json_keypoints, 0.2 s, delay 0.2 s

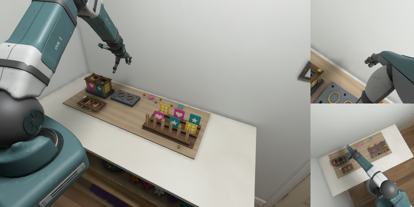R 700 281 254, -2 22 -98, 100 9 0, 96, tips 16 -23 117, 21 117 118, 4 117 118. Base. Camera -7 -368 724, 69 39 -62, 52 -85 4
{"arm": {"points": [702.4, 254.2, 370.7, 642.2, 275.2, 253.6, 757.7, 285.8, 253.6], "thumb": [15.6, -23.2, 117.3], "index": [21.1, 116.5, 117.6], "middle": [4.0, 117.5, 118.5]}, "base": [0.0, 0.0, 0.000]}

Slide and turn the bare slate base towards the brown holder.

{"arm": {"points": [702.4, 253.6, 330.7, 642.1, 274.7, 213.7, 757.6, 285.4, 213.7], "thumb": [15.5, -23.5, 117.2], "index": [21.6, 116.7, 117.7], "middle": [4.0, 117.5, 118.4]}}
